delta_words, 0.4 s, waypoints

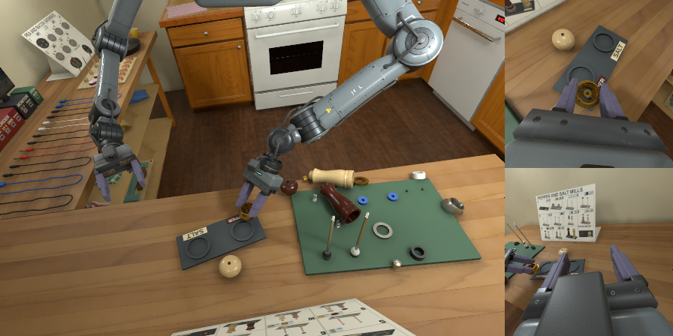R -383 499 451, 45 18 -87, -89 0 -46, 78. L -83 622 454, -52 71 -47, -67 0 74, 42. Base. Camera 686, -8 71 70, 99 11 0

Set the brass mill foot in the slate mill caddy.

R right 0 tipaway 0 L left 10 down 2 near 22 close 10 B500500500
